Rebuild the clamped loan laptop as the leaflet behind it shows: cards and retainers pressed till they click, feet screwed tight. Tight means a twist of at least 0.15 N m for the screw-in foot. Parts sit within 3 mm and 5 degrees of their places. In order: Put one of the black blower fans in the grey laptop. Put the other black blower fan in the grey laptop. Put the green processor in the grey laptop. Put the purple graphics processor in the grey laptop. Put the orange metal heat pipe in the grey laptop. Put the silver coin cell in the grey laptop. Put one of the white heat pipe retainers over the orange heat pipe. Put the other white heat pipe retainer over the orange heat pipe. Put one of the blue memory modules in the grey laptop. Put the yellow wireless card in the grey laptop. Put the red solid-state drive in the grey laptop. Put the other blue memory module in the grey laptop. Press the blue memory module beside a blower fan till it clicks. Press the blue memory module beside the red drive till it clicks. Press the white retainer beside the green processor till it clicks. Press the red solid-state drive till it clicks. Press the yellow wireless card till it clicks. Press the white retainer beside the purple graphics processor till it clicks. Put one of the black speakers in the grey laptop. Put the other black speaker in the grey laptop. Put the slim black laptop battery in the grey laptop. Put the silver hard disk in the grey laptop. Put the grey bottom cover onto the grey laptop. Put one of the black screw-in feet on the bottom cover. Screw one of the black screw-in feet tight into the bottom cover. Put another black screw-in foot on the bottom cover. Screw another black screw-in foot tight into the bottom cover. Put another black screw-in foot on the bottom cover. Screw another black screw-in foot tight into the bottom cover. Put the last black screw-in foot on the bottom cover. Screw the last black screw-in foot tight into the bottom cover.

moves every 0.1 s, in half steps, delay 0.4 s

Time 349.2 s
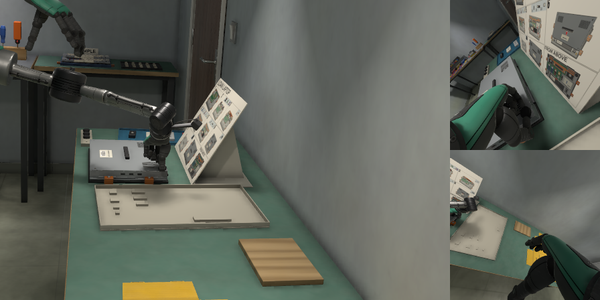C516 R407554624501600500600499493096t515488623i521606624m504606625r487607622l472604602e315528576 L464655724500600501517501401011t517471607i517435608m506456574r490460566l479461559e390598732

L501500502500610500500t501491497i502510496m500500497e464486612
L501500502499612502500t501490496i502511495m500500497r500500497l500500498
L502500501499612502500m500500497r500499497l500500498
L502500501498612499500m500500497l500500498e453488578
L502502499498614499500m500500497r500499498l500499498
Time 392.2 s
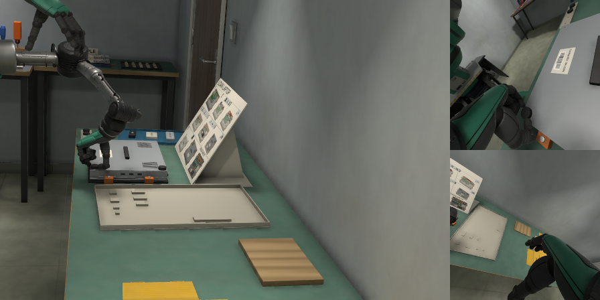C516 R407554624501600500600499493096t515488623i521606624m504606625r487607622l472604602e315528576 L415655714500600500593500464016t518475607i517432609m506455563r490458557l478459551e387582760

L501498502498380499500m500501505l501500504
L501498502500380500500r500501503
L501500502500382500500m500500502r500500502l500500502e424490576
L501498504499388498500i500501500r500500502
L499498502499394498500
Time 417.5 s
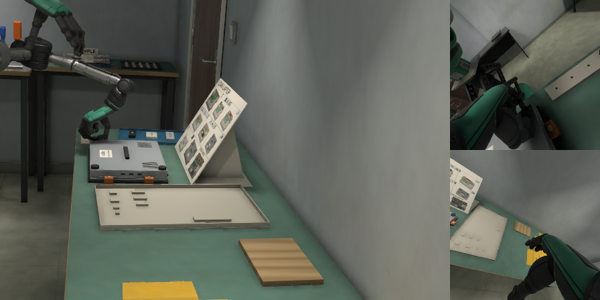C516 R406554624501600500600499493096t515488623i521606624m504606625r487607622l472604602e315528576 L400655789501600500598499519010t517471607i518437608m506455562r490457556l478459551e347586801

L501500502500448500500t500503500i499498499
L502500501500418500500t500503500i499497500
L502498501500394500500i499497500
L501498502500384500500m500501502r500501501l500501501
L501498504501382498500i500499500m500501505r500500503l500501504
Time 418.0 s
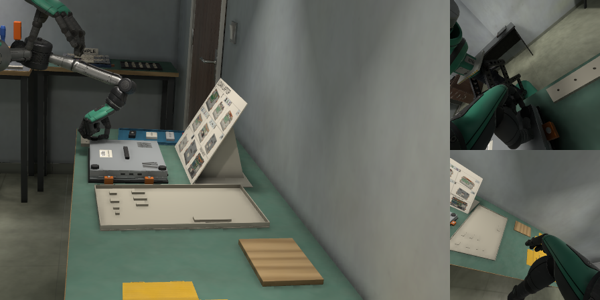C516 R407554624501600500600499493096t515488623i521606624m504606625r487607622l472604602e315528576 L401655789500600500596500527012t516472607i518435609m506455562r490457556l478459551e347587802

L499498504501380498500t500499500m500501506r500501504l500501503
L499498502499380498500m500500506r500503505l501501506e396488514
L499498502499380498500m500500506r500503504
L498500501498382499500t501500500m500501505r500502504l501501504e395492497
L498498501499390498500
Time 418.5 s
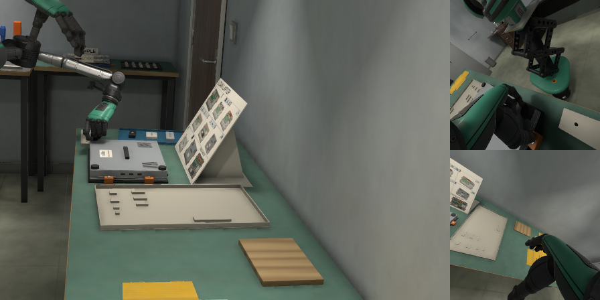C516 R407554624500600500600500494096t515488623i521606624m504606625r487607622l472604602e315528576 L401655790500600501533499595017t516475607i517431608m506456564r490458557l478460553e334586806

L498498501501400498500m500500502r500500502
L496500501501412498500
L498498499501424498500r500499501e472458490
L499498498501434498500r500499501
L499500498500438500500
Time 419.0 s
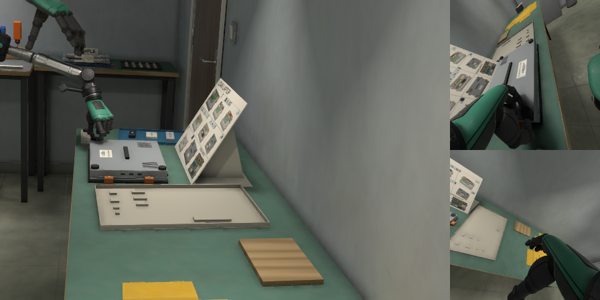C516 R407554624501600500600499494096t515488623i521606624m504606625r487607622l472604602e315528576 L401655790499600501439499579016t517475607i517431608m506457573r490461564l479461559e308583807

L499500498498436499500
L498500499500434500500e496510501
L498498501500432500500
L500498500501426498500
L500500500500408500500
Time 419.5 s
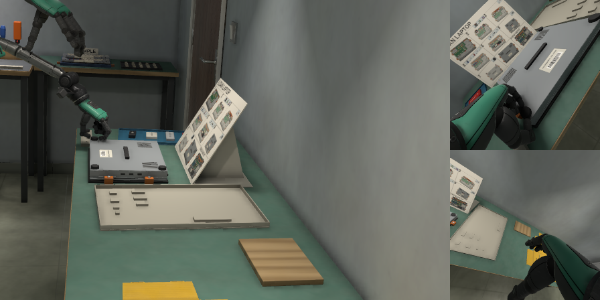C516 R407554624500600500600500493096t515488623i521606624m504606625r487607622l472604602e315528576 L401655790499600501401499513016t517475607i517431608m506456574r490460566l479461559e300573804

L500500500502392501500
L498500499502384501500
L499500498502382501500
L499500496499380502500
L499500496499386502500t500497500i500504500
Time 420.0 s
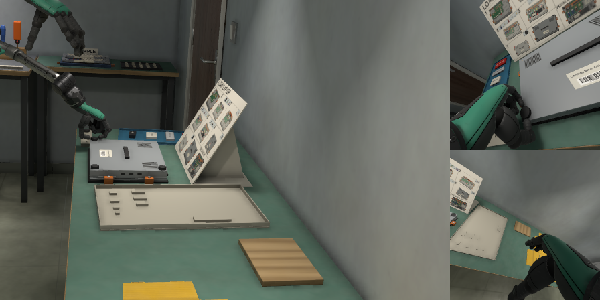C516 R406554624501600500600499493096t515488623i521606624m504606625r487607622l472604602e315528576 L400655790500600500415500447016t517475607i517431608m506456574r490460566l479461559e304578806

L499500496501406502500t500491500i501506500
L499500498501434504500t500490500
L501500498499468504500t500502499i501506499
L499502502499496502500t501501498i500503498
L498502501500524500500t502497497i501507496m500500497r500500498l500499498
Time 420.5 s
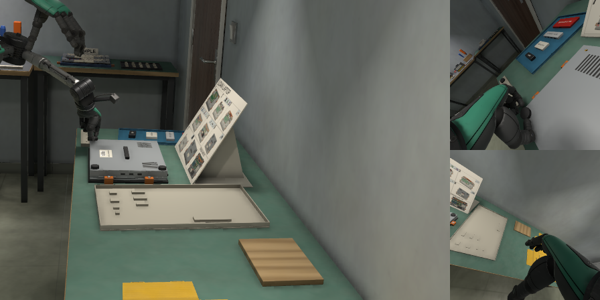C516 R407554624501600500600499493096t515488623i521606624m504606625r487607622l472604602e315528576 L400655790502600500496500400016t517475607i517431608m506456574r490460566l479461559e330585807

L498500499500550500500t502490496i502509495r500500497l501500497
L499500502499580502500t501490496i502509495m500500497l501499497
L501500504499604502500t500489496i502511495m500500497r500500497l501499497
L501500504500614500500m500500497r500500497e395476506
L501500502498616499500m500500497l500500498
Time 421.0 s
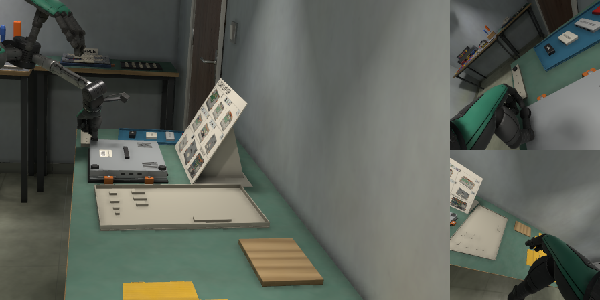C516 R407554624501600500600499494096t515488623i521606624m504606625r487607622l472604602e315528576 L400655790501600501531500405011t517472606i518437608m506456574r490460566l479461559e335587805

L501502502498616499500m500500497r500500497l500500498
L501502502500612500500
L501502502501596498500m500500497r500499497l500499498
L501502502499582498500
L500502500498574499500i502512494m500500497l500499498
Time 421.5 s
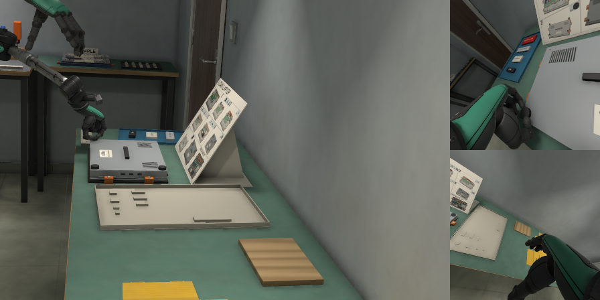C516 R406554624501600500600499494096t515488623i521606624m504606625r487607622l472604602e315528576 L400655790499600500441500419010t518471607i518437608m506456568r490460561l479460555e312581807

L501502502498568499500
L501500502500562500500m500499498r500499499e510496501
L501500502500560500500
L501502502498562499500e509538507
L502502501498574499500r499498499
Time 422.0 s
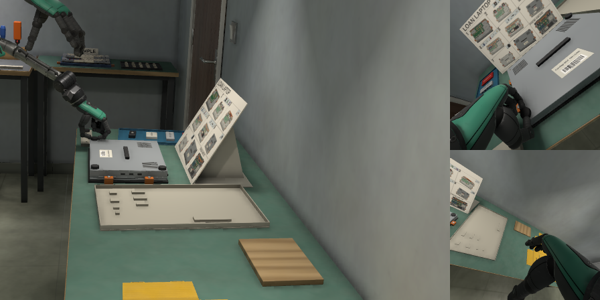C516 R407554624501600500600500493096t515488623i521606624m504606625r487607622l472604602e315528576 L401655790499600501400499493010t518471607i518436608m506456564r490459557l478459552e301573804

L502500501498588499500
L502502501498600501500
L502502499498608501500
L502500499498614499500
L501500498498616499500
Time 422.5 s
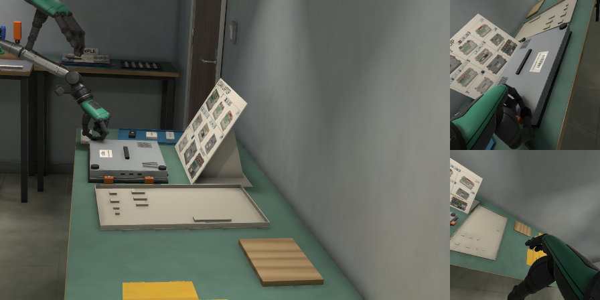C516 R407554624501600500600499493096t515488623i521606624m504606625r487607622l472604602e315528576 L401655790499600502410499544010t518471607i518436608m506455562r490458556l478459551e303577806

L501500498499616502500
L501500498499616502500
L499500498499618502500e588510481
L499500498499618502500
L499500498501602502500
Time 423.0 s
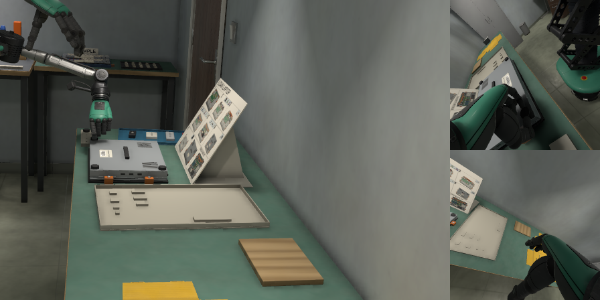C516 R407554624501600500600499493096t515488623i521606624m504606625r487607622l472604602e315528576 L401655790501600501496499600010t518471607i518436608m506455562r490457556l478459551e324584807

L500500500501578502500
L500500500499548502500
L500500500499520502500
hold
hold
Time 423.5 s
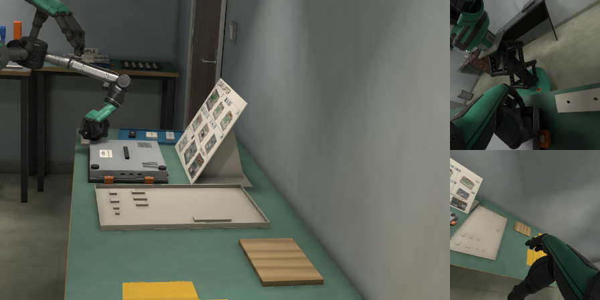C516 R407554624501600500600499493096t515488623i521606624m504606625r487607622l472604602e315528576 L401655789502600500579499561010t518471607i518436608m506455562r490457556l478459551e344587803

hold
L500500500500498500500t500495498i501506498
L500500500500496500500t500501500i500501500
L500500500500494500500i500499500
L502500501500488500500t500502500i500498500
L502500501500470500500t500503500i500497500
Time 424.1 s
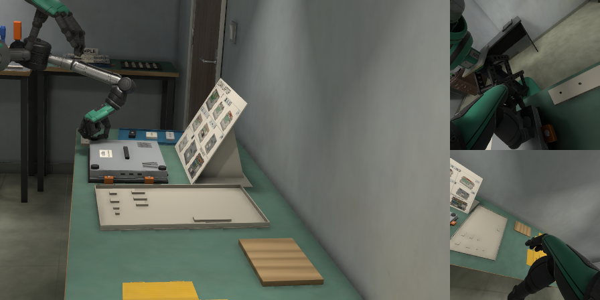C516 R407554624501600500600499493096t515488623i521606624m504606625r487607622l472604602e315528576 L401655789501600500593499536010t518471607i518436608m506455562r490457556l478459551e346587802

L502500501500450500500t500504500i500497500
L502500501500422500500t500502500
L499498502498398499500i500498500m500501503r500501502l500501501
L499498502498388499500i499499499m500501507r501504503l501503503
L499498502500386500500t499500500m500501509r500501505l501502505
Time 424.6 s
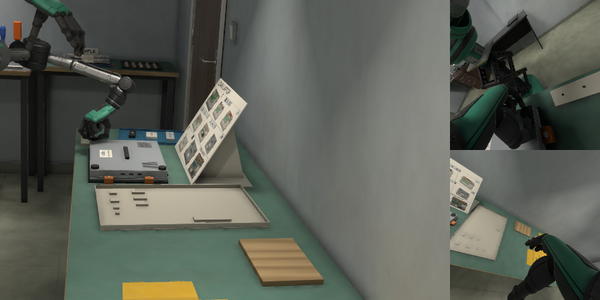C516 R407554624501600500600499493096t515488623i521606624m504606625r487607622l472604602e315528576 L401655789501600501588499547014t518473607i517434609m506455562r490457556l478459551e345587802

L501498502501384498500r500501503
Re502500501 L499498504499384498500m500500505r500499505e396488508
L497498503499384498500l500499503
L498500501499386498500r500499503
L498500501501398498500r500500502l500500502
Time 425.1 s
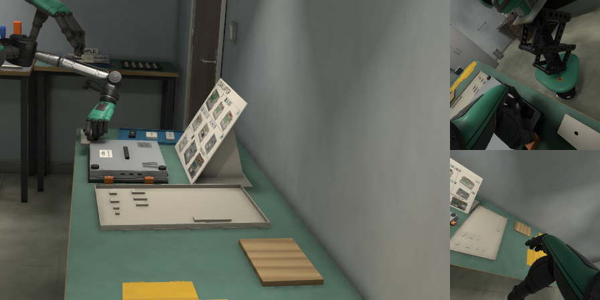C516 R407554624501600500600499494096t515488623i521606624m504606625r487607622l472604602e315528576 L401655789500600501519499598016t518475607i517431608m506456569r490460559l479461554e331585806

L498498499501412498500l500500501
L498498499501420498500r500501501l500500501e462472489
L498498499501428498500r500501501l501500501
L498498499498434499500
L499500498498436499500e488494497
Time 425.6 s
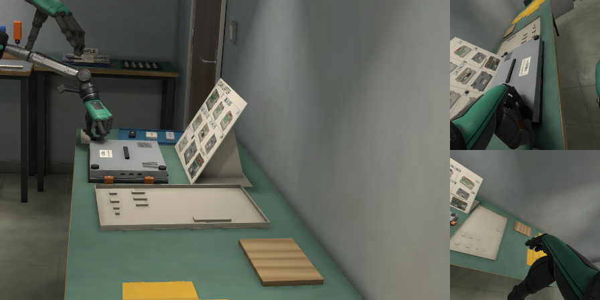C516 R406554624501600500600499493096t515488623i521606624m504606625r487607622l472604602e315528576 L401655790499600501426499567017t517475607i517431608m506456574r490458564l478460558e306581806

L498500499500432500500
L500498500500428500500
L499498502500424500500e511524505
L500500500502412501500
L500500500502396501500
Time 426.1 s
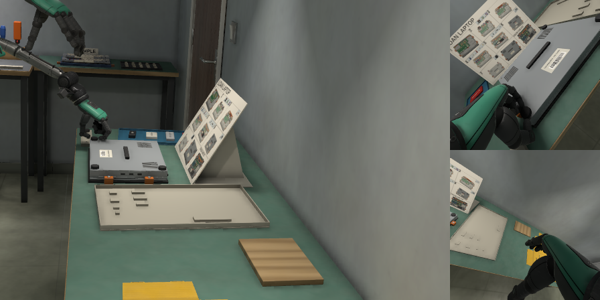C516 R407554624501600500600499494096t515488623i521606624m504606625r487607622l472604602e315528576 L400655790499600501400499507017t517475607i517431608m506456574r490460566l479460559e300574804

L498500499502388499500
L499500498502384501500
L501500498499384502500
L499500498499384502500t500499500i500501500
L499500498501400502500t501494500i501506500
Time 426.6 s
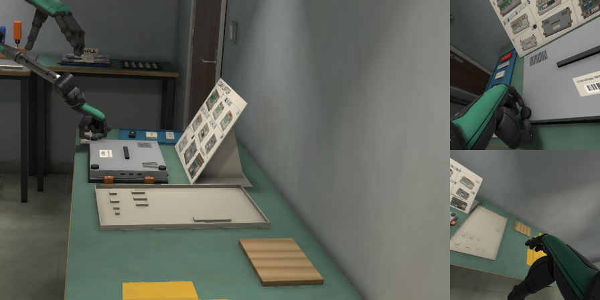C516 R406554624501600500600499493096t515488623i521606624m504606625r487607622l472604602e315528576 L400655790499600500424499435017t517475607i517431608m506456574r490460566l479460559e306580806

L499500496501422502500t501491500i501508500
L499500498501452504500t500497499i500502499
L498500499499482502500t501495497i501503497m500500497r500500497l500500498
L499500502499512502500t501492495i501507495
L499500502500538500500t501491496m500500497r500500497l500500497
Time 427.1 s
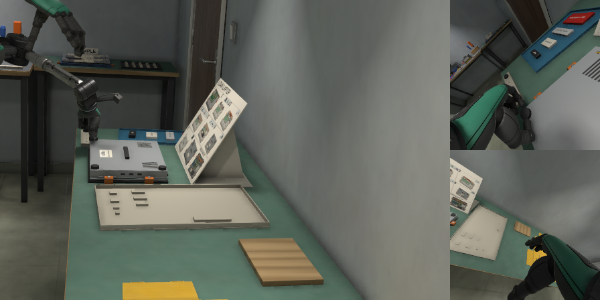C516 R407554624501600500600499493096t515488623i521606624m504606625r487607622l472604602e315528576 L400655790502600500515500401014t517474607i517433608m506456574r490460566l479460559e332586806

L499500502500566500500t501489496i502509497m500500497r500500497
L499500504500594500500i502510497m500500497r500500497l501499498
L501500504500610500500m500500497r500500497l501499498e397482511
L501500504500616500500m500500497r500500497l500499498
L501502502498618499500m500500497l500500498e386480491
